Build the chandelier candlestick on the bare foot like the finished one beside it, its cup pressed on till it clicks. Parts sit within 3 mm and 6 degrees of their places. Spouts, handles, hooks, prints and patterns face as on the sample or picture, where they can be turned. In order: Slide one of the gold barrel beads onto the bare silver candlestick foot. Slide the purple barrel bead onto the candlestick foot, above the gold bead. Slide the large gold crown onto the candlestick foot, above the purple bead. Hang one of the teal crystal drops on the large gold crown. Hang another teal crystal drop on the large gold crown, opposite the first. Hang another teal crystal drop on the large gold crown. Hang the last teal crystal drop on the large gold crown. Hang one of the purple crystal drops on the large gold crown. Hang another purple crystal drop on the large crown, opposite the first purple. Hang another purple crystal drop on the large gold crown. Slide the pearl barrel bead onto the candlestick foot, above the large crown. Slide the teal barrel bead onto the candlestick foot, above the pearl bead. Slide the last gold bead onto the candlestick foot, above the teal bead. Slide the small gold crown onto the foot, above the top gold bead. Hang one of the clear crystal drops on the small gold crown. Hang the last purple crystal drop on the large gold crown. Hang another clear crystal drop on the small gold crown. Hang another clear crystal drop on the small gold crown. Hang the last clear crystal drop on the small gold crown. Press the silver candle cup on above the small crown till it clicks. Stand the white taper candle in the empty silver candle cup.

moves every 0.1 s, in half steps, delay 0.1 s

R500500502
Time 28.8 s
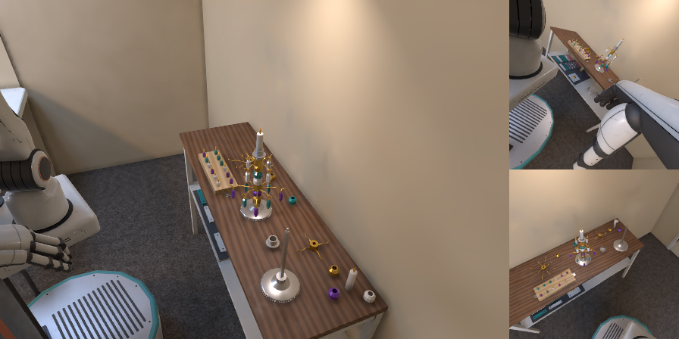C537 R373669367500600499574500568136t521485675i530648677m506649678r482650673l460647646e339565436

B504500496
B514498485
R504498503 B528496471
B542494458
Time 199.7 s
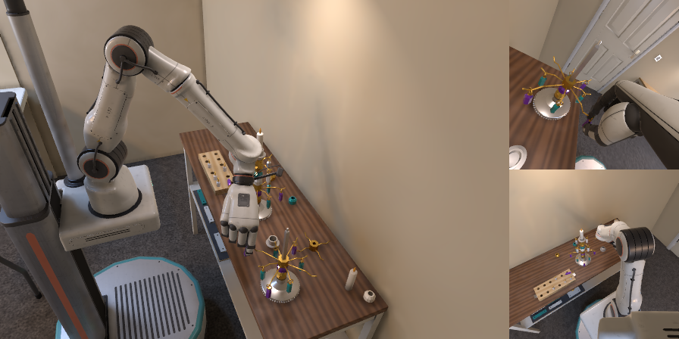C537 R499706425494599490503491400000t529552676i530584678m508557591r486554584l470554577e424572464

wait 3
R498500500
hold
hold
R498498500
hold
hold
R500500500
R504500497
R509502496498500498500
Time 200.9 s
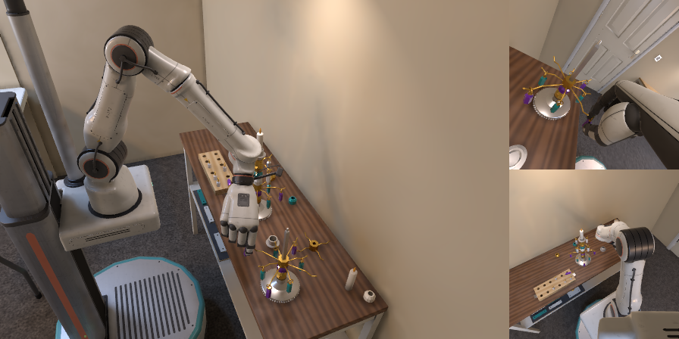C537 R499706425494599490503491400000t529552676i530584678m508557591r486554584l470554577e424572464

R513504493497500496500
R515508493
R514510491500500498500
R512510491
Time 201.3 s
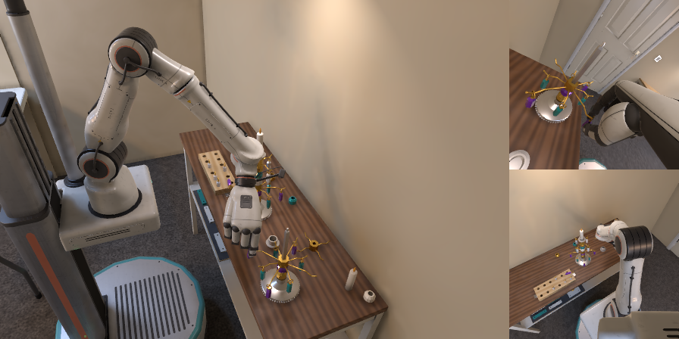C537 R502707424495599489503489401000t529552676i530584678m508557591r486554584l470554577e426573464

R511508494
R507508496
R504506497
R500502498
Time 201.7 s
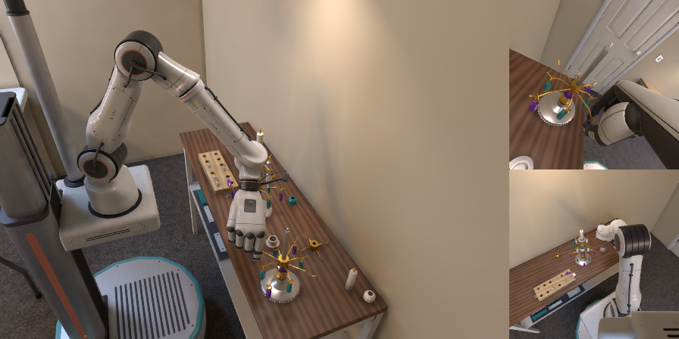C537 R504710422496599489503489401000t529552676i530584678m508557591r486554584l470554577e430575463

hold
hold
hold
Rt507485500i500509500
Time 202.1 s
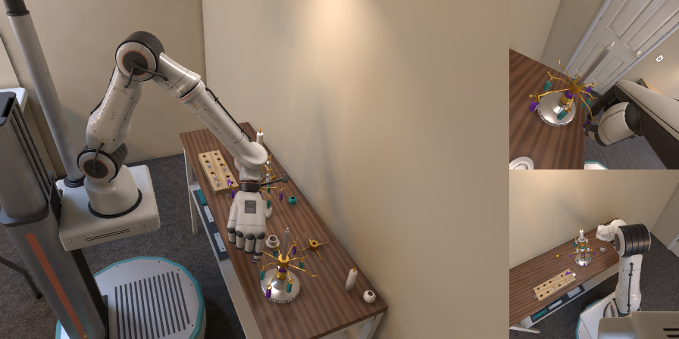C537 R504710422496599489503489401000t529552676i530584678m508557591r486554584l470554577e430575463

Rt511481499
Rt510480498i500509499
Rt499495500i500504500
Rt493504501i500501500
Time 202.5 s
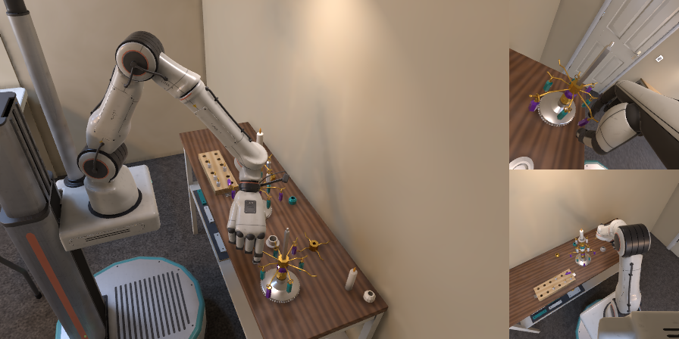C537 R504710422496599489503489401021t539533675i530593678m508557591r486554584l470554577e430575463

Rt492507502
Rt495505501i499499500
hold
hold
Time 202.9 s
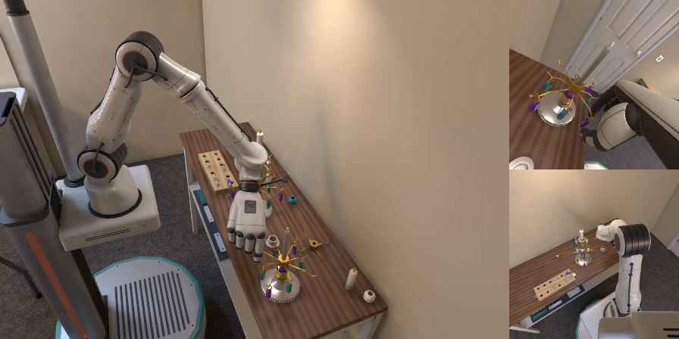C537 R504710422496599489503489401014t530540677i530593678m508557591r486554584l470554577e430575463

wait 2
R500488502502496498500t491492499i492508500m501503512r500503509l500501505
R502474502505492497500t491491499i492509500
R504458497507486496500r500503508
R507446493511482496500m500503505r500501502l501500502
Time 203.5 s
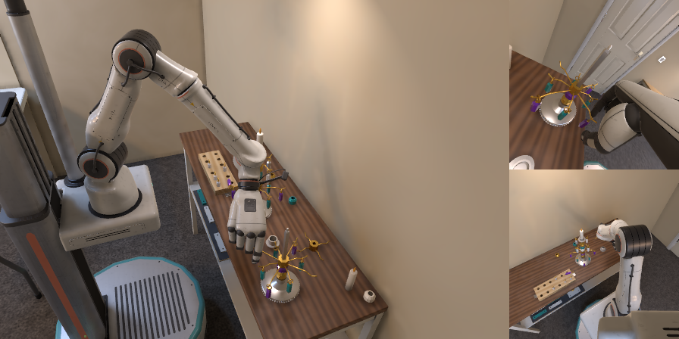C537 R505708423497600491505491401024t523534677i523600678m509559600r486556590l470554581e427574463

R511442483513478495500m500501502r500501502l501500502
R513444475515474495500m500501502
R519446461515472495500m500501501l500501502
R522452448515470493500
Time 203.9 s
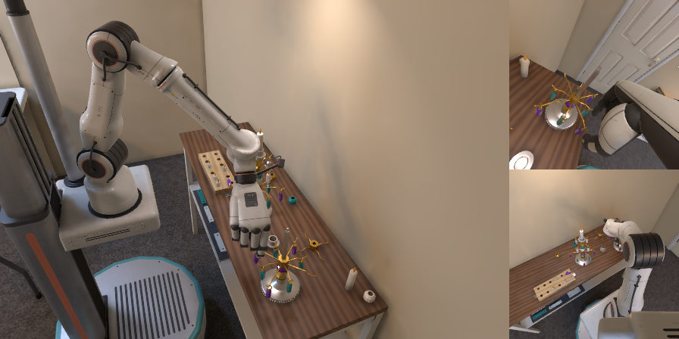C537 R507696420501600500522500402030t521531676i522603678m509561604r486557594l470555584e414569460

R528462439515470493500
R533472434512470491500
R543480432510472490500
R550488435508474490500
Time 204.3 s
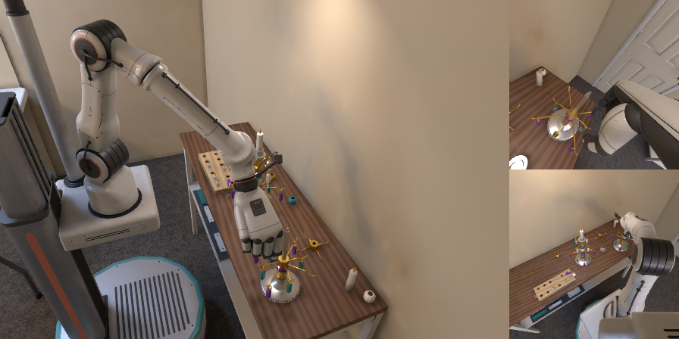C537 R514688408504599512544509411030t521531676i522603678m509562605r486557594l470555585e409568456

R563496440508476488500
R575504446507478486500
R585514458509478484500
R597522468509478484500
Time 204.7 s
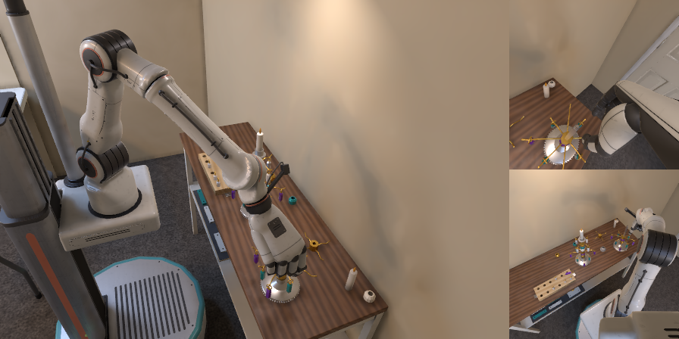C537 R528687395508598519561511421030t521531676i522603678m509562605r486557594l470555585e418571448

R606530478509480482500
R612540489510480482500
R614550497512478481500
R618558506514478479500
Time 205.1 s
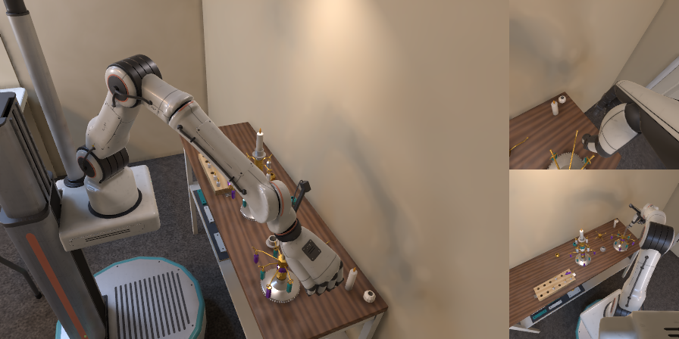C537 R550692390514595528575509434030t521531676i522603678m509562605r486557594l470555585e434583436

R615564513514480479500
R606568519514480479500
R597566525514482481500
R590566530512484481500
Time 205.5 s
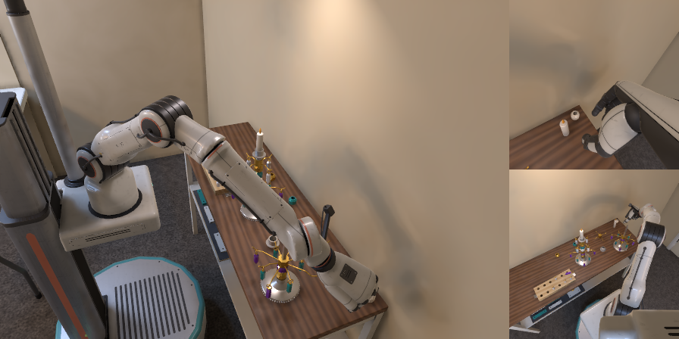C537 R575705391518590540586505449030t521531676i522603678m509562605r486557594l470555585e452603426

R572556532511486483500
R556546531512490487500
R536528525508494490500
R516516519
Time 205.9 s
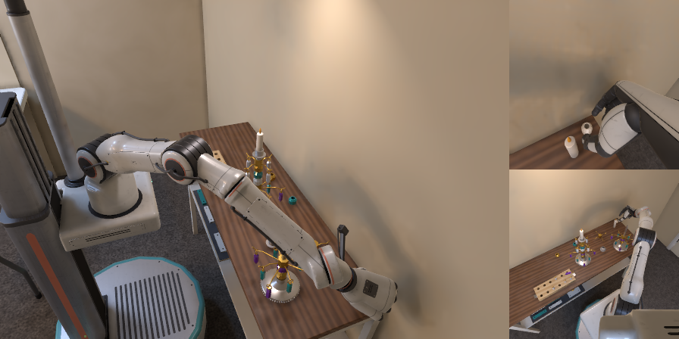C537 R591717397521585549591501459030t521531676i522603678m509562605r486557594l470555585e462626422

R504504511504500497500
hold
R498500502
hold
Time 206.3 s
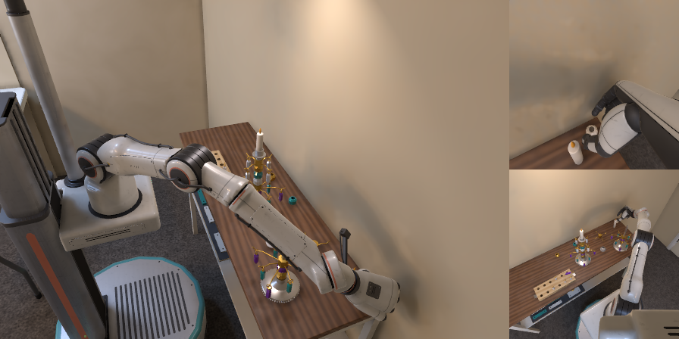C537 R594719399522583551592500461030t521531676i522603678m509562605r486557594l470555585e463630422

R498498502
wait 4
R498496502
hold
hold
R496496501
hold
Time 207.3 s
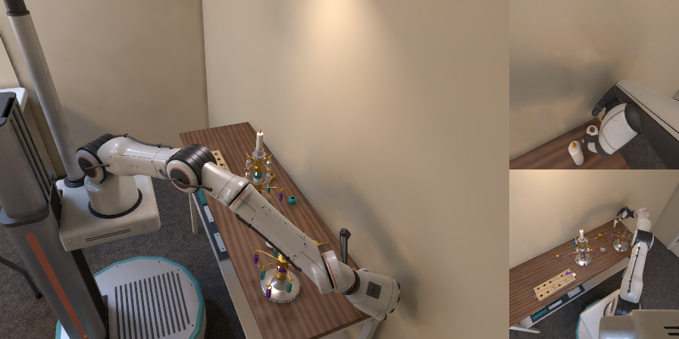C537 R594719399522583551592500460030t521531676i522603678m509562605r486557594l470555585e463630422

R498498500
R498502500
R498512500
R498524500
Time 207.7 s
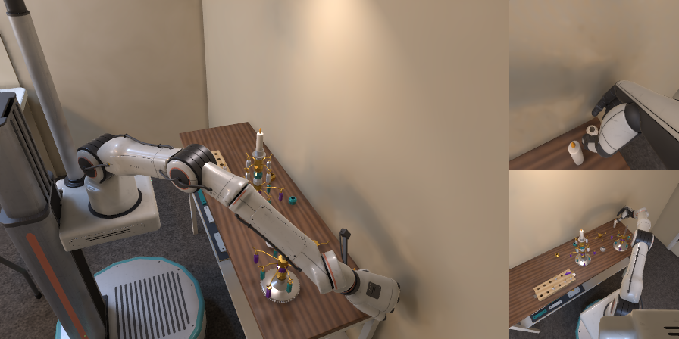C537 R594720399522583551592500460030t521531676i522603678m509562605r486557594l470555585e463630422

R498534500
R496536501
R496528501
R498516500
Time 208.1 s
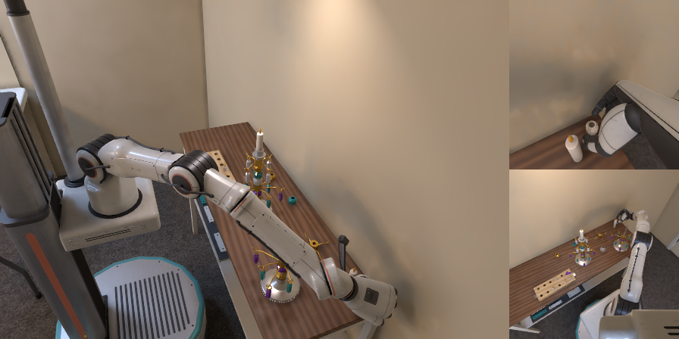C537 R594727399522583551592500461030t521531676i522603678m509562605r486557594l470555585e464635421

hold
hold
hold
hold
Rt500504501i499495500
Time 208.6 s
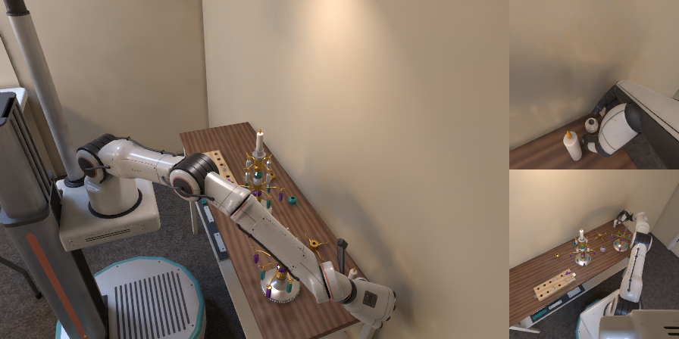C537 R594729399522583551592500461030t521531676i522603678m509562605r486557594l470555585e465636421

hold
Rt500504500i500495500
Rt500506500i500494500
Ri500494500
